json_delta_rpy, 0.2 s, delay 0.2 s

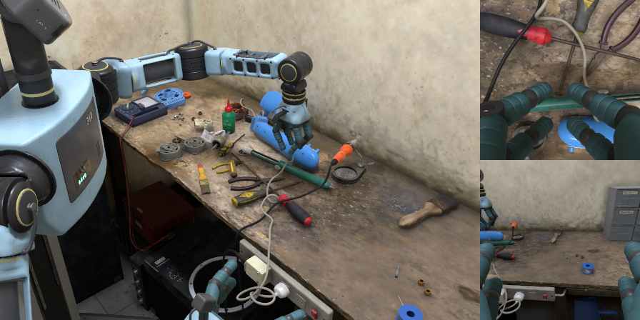R 497 -327 267, 64 77 -7, 77 -64 -1, 112, tips 19 -66 131, 19 66 131, -19 66 131, -19 -66 131. L 554 300 152, 2 0 -100, -75 66 -1, 13, tips 18 14 131, 19 -15 131, -19 -14 131, -19 14 131. Camera 508 -789 812, -7 83 -55, 100 8 0

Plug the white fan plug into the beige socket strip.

{"left": {"position": {"x": -7.1, "y": -4.2, "z": 8.1}}}
